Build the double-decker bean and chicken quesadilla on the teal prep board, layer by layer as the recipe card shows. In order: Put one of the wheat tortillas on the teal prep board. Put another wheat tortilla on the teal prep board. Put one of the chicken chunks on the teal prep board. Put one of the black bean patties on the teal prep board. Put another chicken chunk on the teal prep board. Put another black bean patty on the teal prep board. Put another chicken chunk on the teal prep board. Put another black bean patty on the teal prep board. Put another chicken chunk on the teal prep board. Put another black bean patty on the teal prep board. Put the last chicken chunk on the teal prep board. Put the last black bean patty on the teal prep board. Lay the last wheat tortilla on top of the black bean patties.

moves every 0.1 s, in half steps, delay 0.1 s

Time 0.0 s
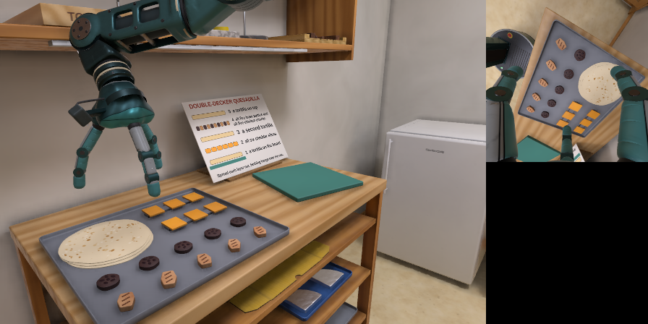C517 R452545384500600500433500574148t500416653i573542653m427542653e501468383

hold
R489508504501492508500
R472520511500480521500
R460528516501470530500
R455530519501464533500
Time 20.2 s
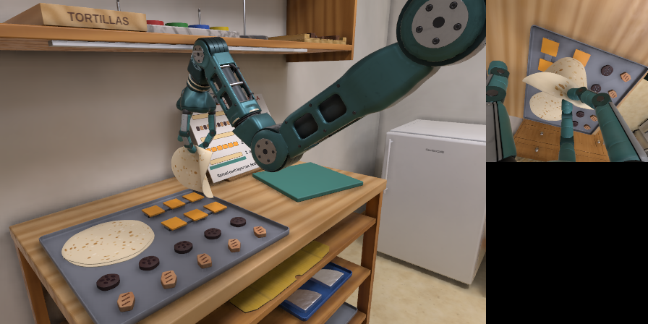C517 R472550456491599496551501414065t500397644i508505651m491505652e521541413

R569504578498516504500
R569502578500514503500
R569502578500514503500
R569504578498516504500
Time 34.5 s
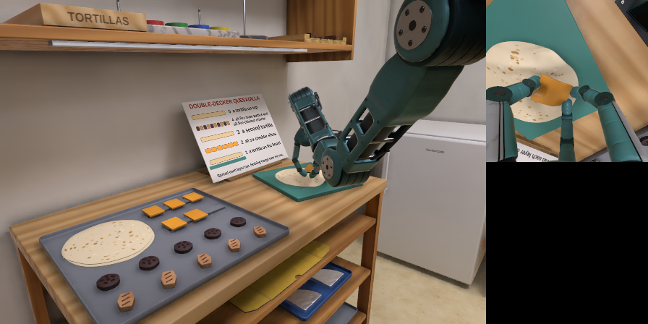C517 R554583493499600500442499419038t500446652i513507653m488507652e559555422

R502524499
hold
hold
hold
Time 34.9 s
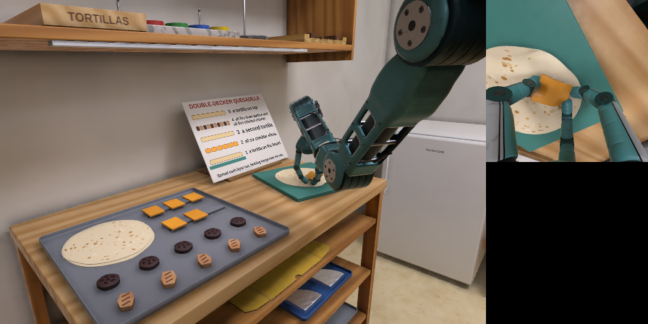C517 R555589493500600500440500420038t500446652i513507653m488507652e559556420

hold
Rt500491499
hold
hold
Rt500497500
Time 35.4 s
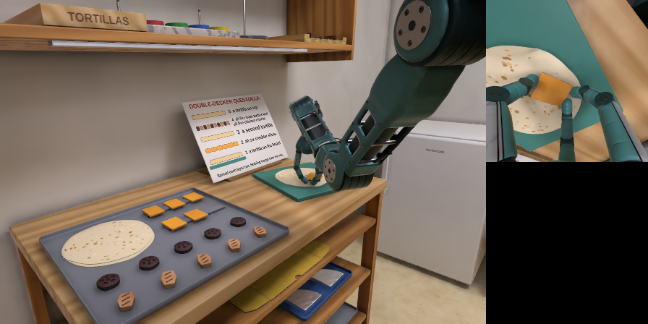C517 R555589493500600500440500420043t500439652i513507653m488507652e559557420

Rt500498500
Rt500498501
Rt500498500
Rt500498500
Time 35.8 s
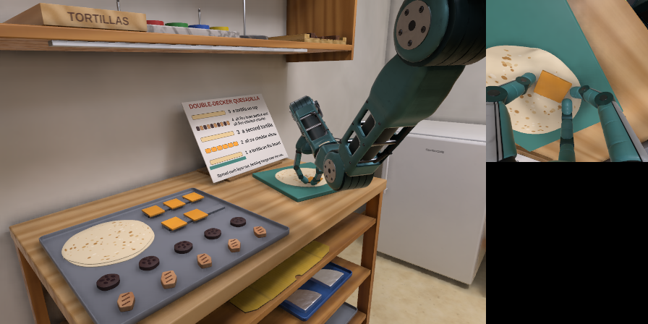C517 R555589493500600500440500420045t500436652i513507653m488507652e559557420

Rt500497500
hold
hold
R496480498t500498500
R489460493500498500500
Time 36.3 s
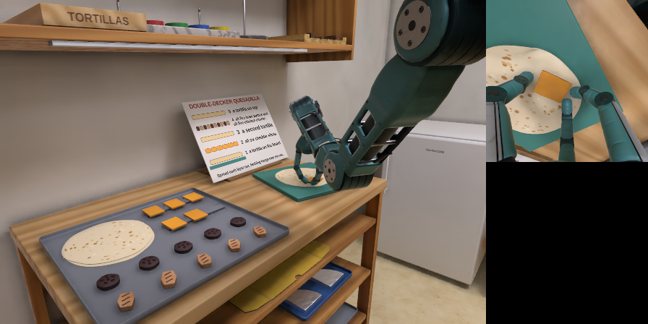C517 R555588493500600500440500420048t500432652i513507653m488507652e559557420

R471460480500486500500t500498500
R451470465500474500500
R435484453499468498500t500498500
R427496446499466498500
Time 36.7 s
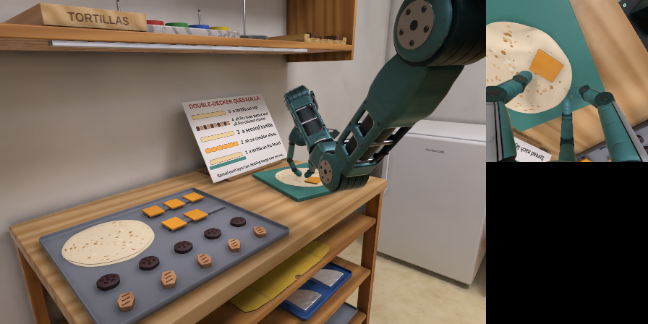C517 R547580488500600501452500412049t500430652i513507653m488507652e557557419

R423500444498464501500
R423500444498464501500t500498500
R427500446500464500500
R428500448500464500500
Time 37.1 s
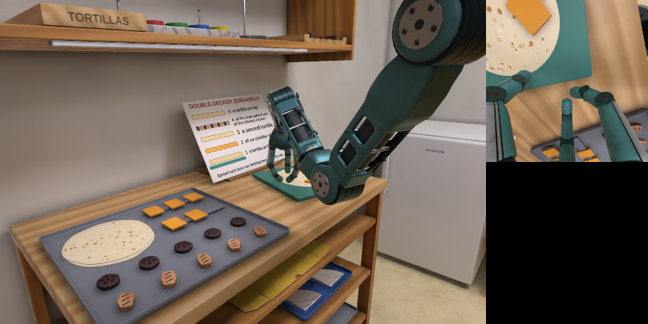C517 R530580476500600500477500403050t500428652i513507653m488507652e551560411

R427500449498464501500t500498500
R428500450498464501500
R430500449498464501500
R430502449498464501500t500499500
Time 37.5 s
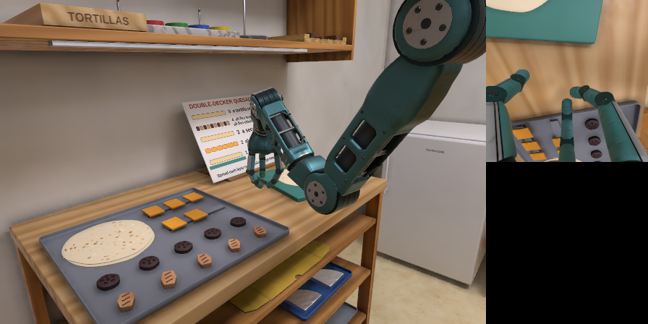C517 R514580465500600500505500400052t500426652i513507653m488507652e546562405

R430500449498464501500
R430500449500464500500
R428500448500464500500
R427500449498464501500
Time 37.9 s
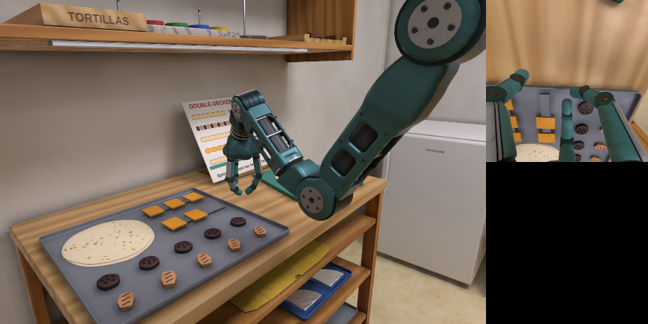C517 R498580453501600500532500405052t500425652i513507653m488507652e542563400

R427498449500464503500
R430500449498464501500
R434504451498464501500
R442510457501468502500
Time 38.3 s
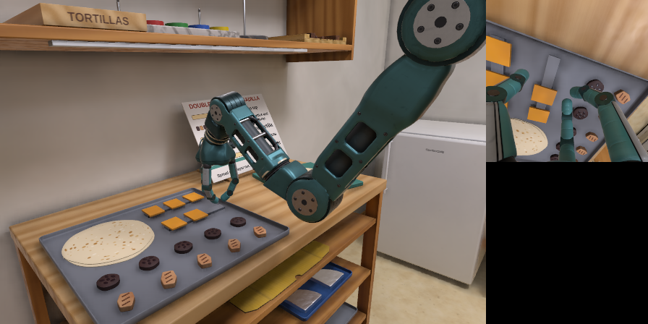C517 R482580442501600500557500418052t500425652i513507653m488507652e536562396

R461520472500480500500
R480528485498492501500
R491522495
R497510497
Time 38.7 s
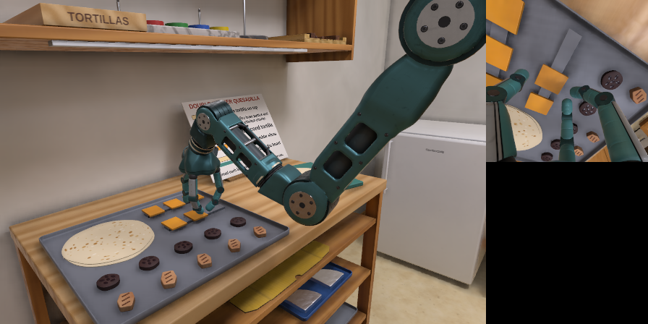C517 R475585437500600500567500426052t500425652i512507653m488507652e534561394

hold
R500500500
hold
hold
R500516503
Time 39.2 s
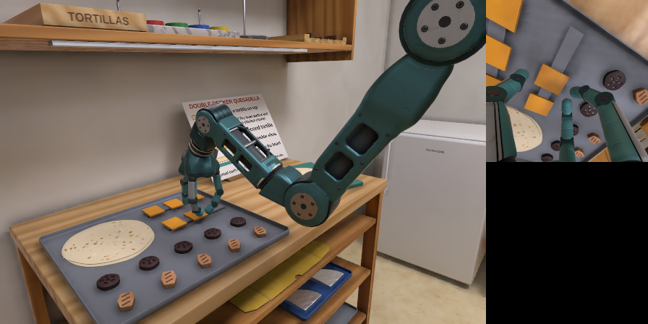C517 R474586437500600500567500426052t500425652i512507653m488507652e534562393

R499530506500498500500
R496530508
R493520511
R495510507
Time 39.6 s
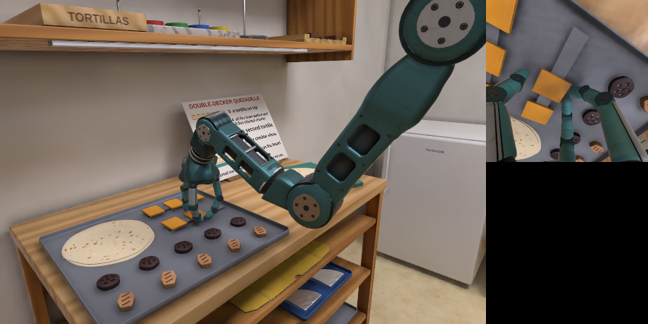C517 R474591438500600500568500426052t500425652i512507653m488507652e535563393

hold
hold
hold
R500500500t500510502
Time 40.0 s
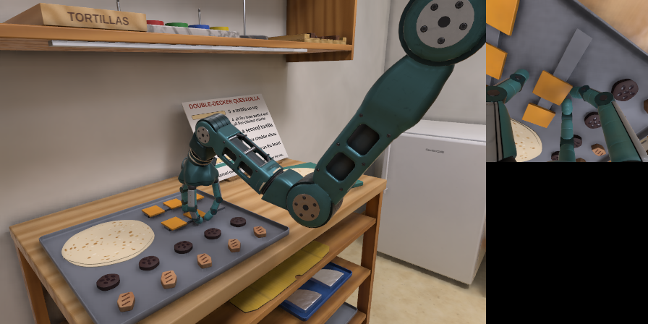C517 R473592439500600500568500426052t500425652i512507653m488507652e535562393

hold
Rt500510501
Rt500507500
Rt500505500
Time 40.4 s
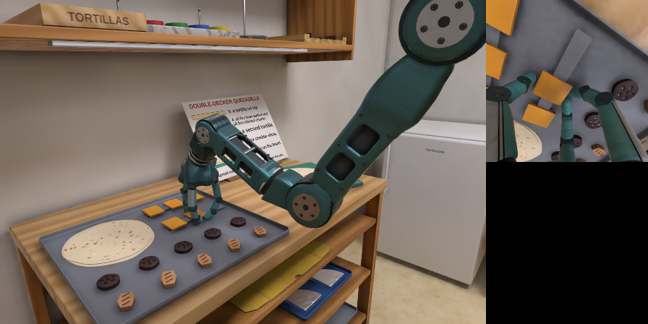C517 R473592439500600500568500426045t500436654i512507653m488507652e535562393

Rt500505500
Rt500505499
hold
Rt500504499
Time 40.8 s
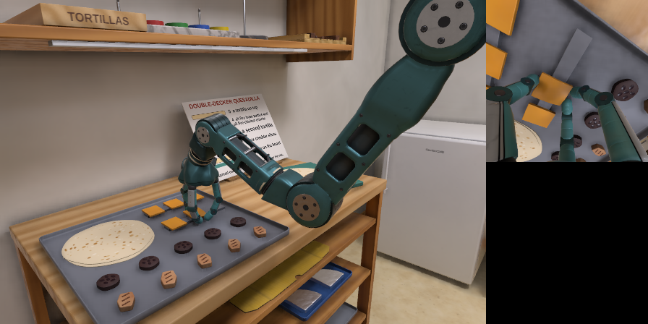C517 R473592439500600500568500426041t500443653i513507653m488507652e535562393

Rt500504499
Rt500502500
Rt500501500
hold
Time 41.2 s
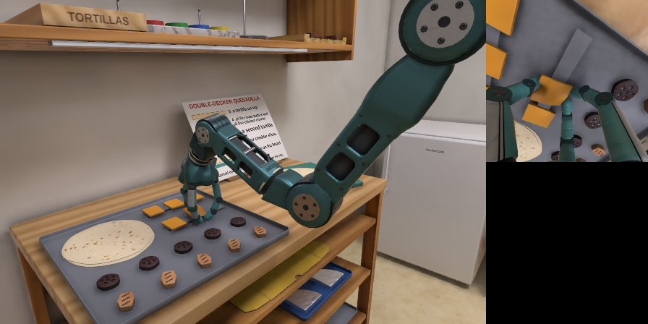C517 R473592439500600500568500426038t500446653i513507653m488507652e535562393

R500498500
R500480500
R501460502
R513448513500508500500
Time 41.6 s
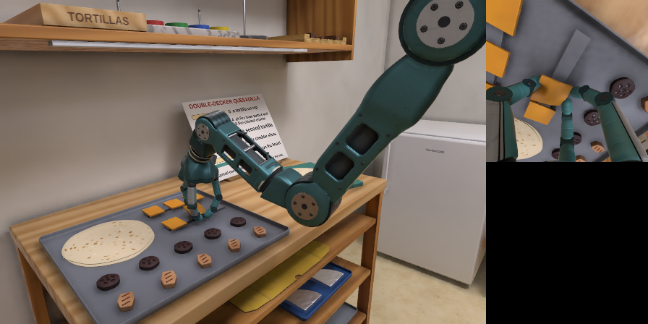C517 R473589439500600500568500426038t500446653i513507653m488507652e535562393

R529444525500516500500
R546462540500526500500
R558486551500532500500
R563498554499536498500
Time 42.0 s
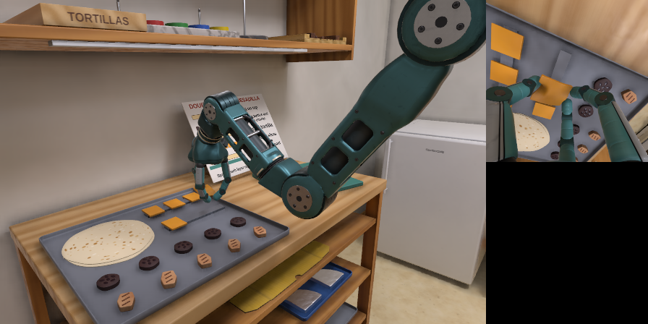C517 R481580445499600500556500417038t500446653i513507653m488507652e534560397

R564500556499538498500
R564500556502536499500
R564500556502536499500
R564500556502536499500
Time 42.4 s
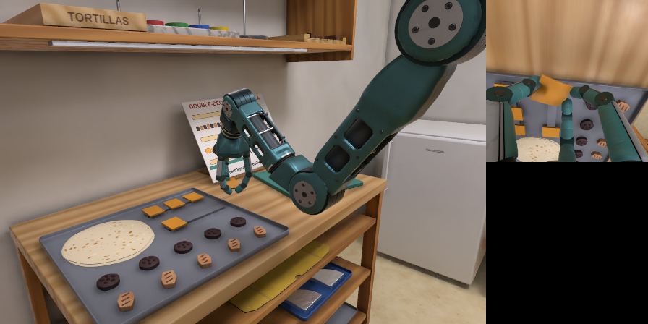C517 R495579457500600500531500405038t500446653i513507653m488507652e538560402

R564500556500536500500
R564500556500536500500
R563498557502536499500
R564500556500536497500
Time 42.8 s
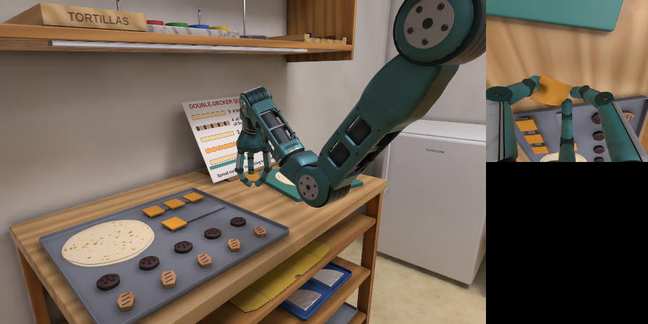C517 R510579470499600500503500400038t500446653i513507653m488507652e543559408

R564500556500536500500
R566500557500536500500
R567500559502536499500
R568498561502536499500
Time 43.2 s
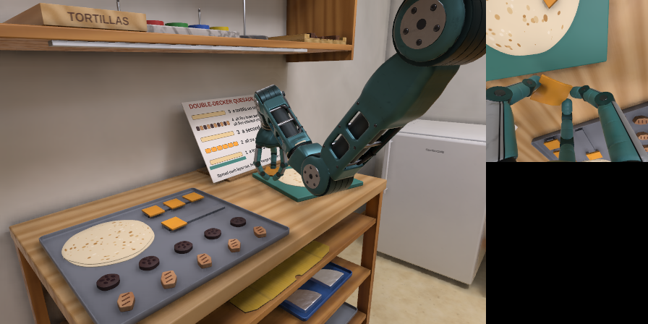C517 R524580482499600499476499403038t500446653i513507653m488507652e546557415

R570500559502536499500
R568502558502536499500
R563504554502536499500
R547516541500526500500
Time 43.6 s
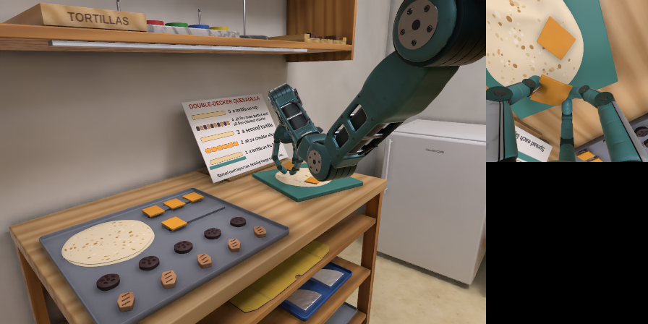C517 R540580495500600500450500413038t500446653i513507653m488507652e551552423

R530528527500516500500
R516536513502508499500
R507538505
R501526502
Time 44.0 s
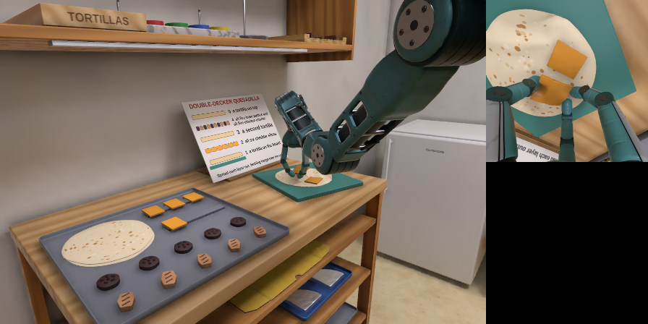C517 R546586500500600500441500420038t500446653i513507653m488507652e554549427

R500508500
hold
hold
Rt500492500
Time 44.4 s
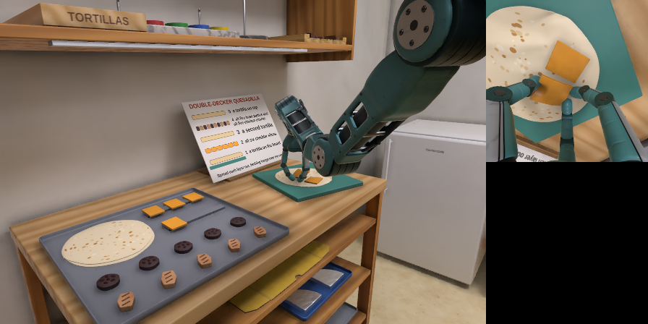C517 R546589501500600500441500420038t500446653i513507653m488507652e554550426

Rt500491499
Rt500492499
Rt500495500
hold
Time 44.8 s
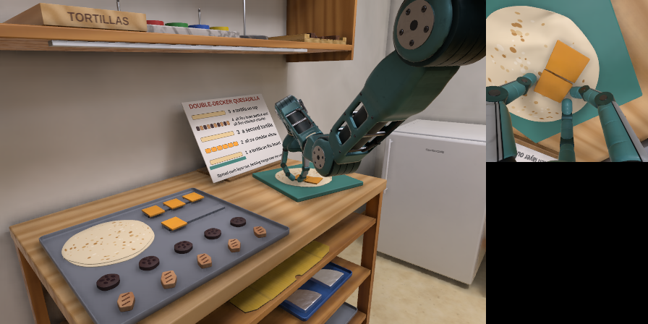C517 R546588501500600500441500419045t500437652i513507653m488507652e554550426

Rt500498500
Rt500497500
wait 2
R497478497t500498500
R490458490500498500500t500498500
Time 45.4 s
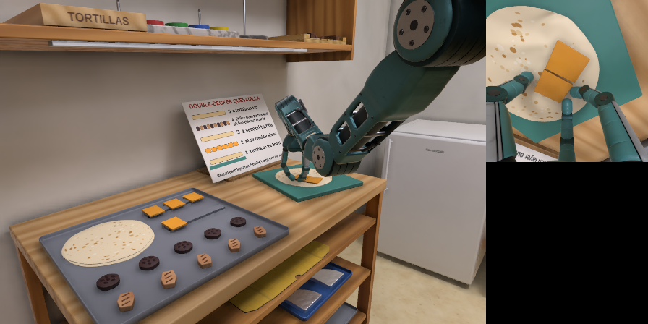C517 R546588500500600500441500419048t500432652i513507653m488507652e554550426

R469460471500486500500t500498500
R445472449500474500500t500498500
R431486435500468500500t500498500
R423496429497464500500t500498500
